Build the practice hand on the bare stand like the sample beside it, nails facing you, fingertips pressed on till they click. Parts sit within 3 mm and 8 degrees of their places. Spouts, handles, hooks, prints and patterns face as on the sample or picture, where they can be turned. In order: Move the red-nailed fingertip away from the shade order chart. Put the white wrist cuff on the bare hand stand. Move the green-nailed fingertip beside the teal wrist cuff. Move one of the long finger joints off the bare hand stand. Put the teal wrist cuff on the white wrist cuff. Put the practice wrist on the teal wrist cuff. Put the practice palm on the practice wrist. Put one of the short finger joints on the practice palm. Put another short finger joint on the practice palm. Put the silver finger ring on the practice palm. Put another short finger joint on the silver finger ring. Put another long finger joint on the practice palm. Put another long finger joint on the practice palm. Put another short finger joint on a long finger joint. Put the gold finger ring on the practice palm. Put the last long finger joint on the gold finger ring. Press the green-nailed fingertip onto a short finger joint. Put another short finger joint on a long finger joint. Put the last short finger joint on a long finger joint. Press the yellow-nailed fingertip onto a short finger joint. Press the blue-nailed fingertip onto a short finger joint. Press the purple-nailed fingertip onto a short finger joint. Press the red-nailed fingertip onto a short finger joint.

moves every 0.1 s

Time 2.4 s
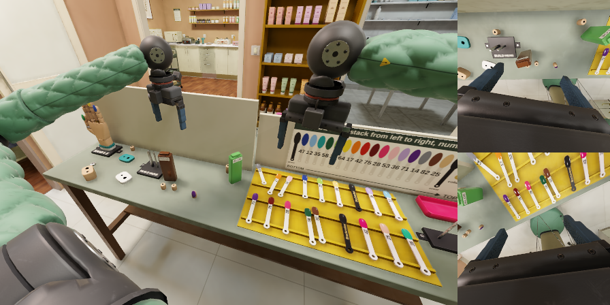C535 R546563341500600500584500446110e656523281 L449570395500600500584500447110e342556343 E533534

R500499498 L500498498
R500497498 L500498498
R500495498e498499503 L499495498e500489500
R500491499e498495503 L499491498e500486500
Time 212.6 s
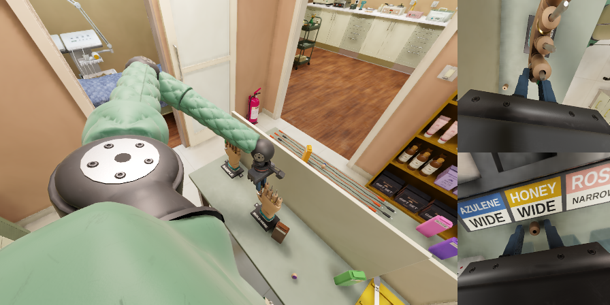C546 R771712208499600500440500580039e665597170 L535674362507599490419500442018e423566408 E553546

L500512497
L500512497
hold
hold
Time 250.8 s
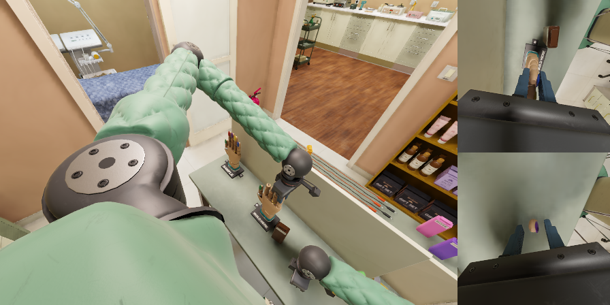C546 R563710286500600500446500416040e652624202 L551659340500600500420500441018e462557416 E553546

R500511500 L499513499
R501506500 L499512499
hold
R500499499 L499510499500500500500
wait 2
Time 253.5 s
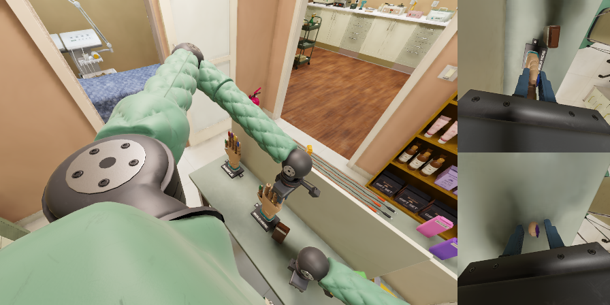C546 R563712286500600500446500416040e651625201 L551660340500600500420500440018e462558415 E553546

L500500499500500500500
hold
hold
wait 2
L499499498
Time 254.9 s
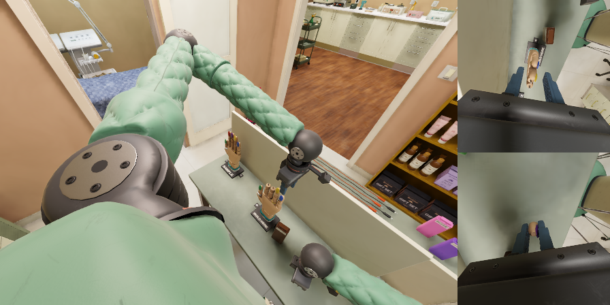C547 R563701286500600500445500417018e654621202 L553639340500600500420500440038e459547415 E553546

R499447503500504500500 L529457506
R498447506500504500500 L538469509
R497446509500505500500 L546480512e535488499
R495449512500505500500 L548491513e539492498
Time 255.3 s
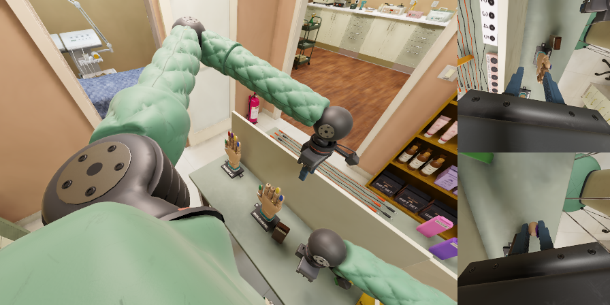C546 R562678289500600500439500421018e657614207 L568625345500600500420500440038e469539415 E553546

R494449515500504500500 L550495513e541496497
R493450519500504500500 L551497512e543499496
R491452523500505500500 L550498512e542502495
R490456528500505500500 L550499512e542502494
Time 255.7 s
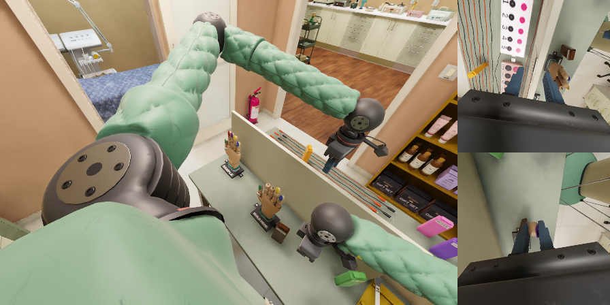C547 R560660295500600500435500424018e657606219 L587624350499600500420499440038e484537413 E553546

R488459533500504500500 L551499513e543501492
R488465538500504500500 L551499512
R486470541500505500500 L550501512
R486476544500505500500 L549506512
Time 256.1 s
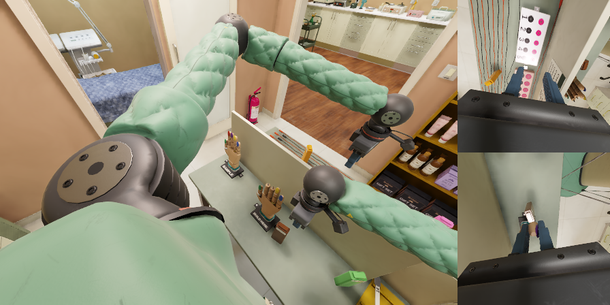C547 R554642313500600500429500430018e652601237 L611624357499600500420499440038e501538409 E553546

R485481546501504500500 L547513512e541512488
R484486548501504500500 L542524510e541518487
R484490549501505500500 L535534508e535522488
R484496547501505500500 L524541505
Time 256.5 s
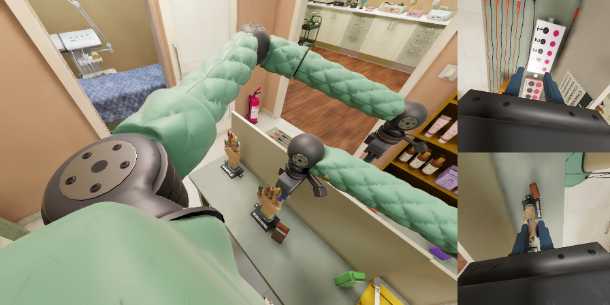C547 R547637334500600499424500435018e642598255 L630634362499600499420499440038e516543404 E553546

R485502543501504500500 L514542503
R489512532501504500500 L506533500
R494524518501503500500 L501524498
R498526505501502500500 L500511497
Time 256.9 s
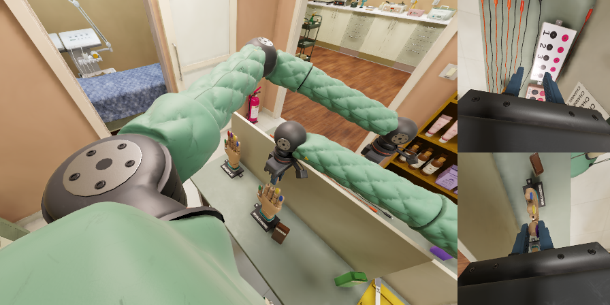C547 R543642348500600500421500439018e635599264 L634649362500600500420499440038e521552402 E553546

R500521500 L501503498
R500512498
R500505498
hold
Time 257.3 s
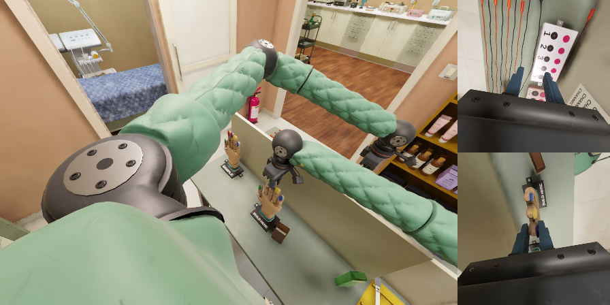C547 R543648349500600500420500440018e634602263 L634650363500600500420500440038e521552402 E553546

hold
hold
hold
L499498497
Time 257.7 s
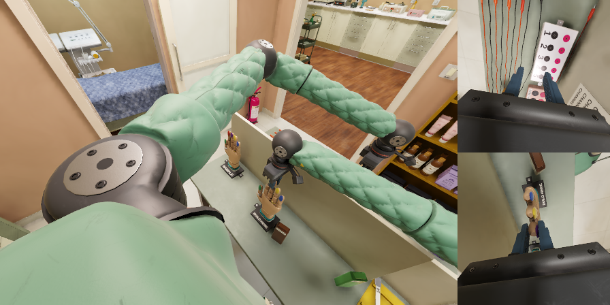C547 R543648349500600500420500440018e634602263 L634650363500600500420500440038e521553402 E553546

hold
hold
hold
R499502499500502500500
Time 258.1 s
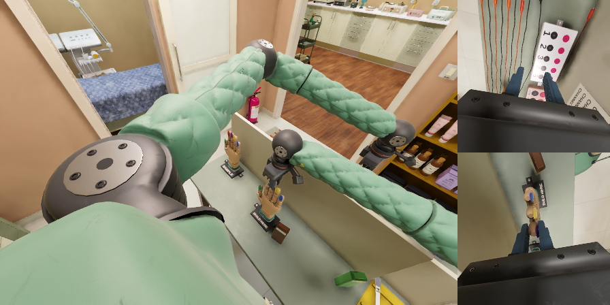C547 R543648349500600500420500440018e634602263 L634650363500600500420500440038e521552402 E553546

R499506498500503500500
R499508498 L500498498
R500508498
R500508498
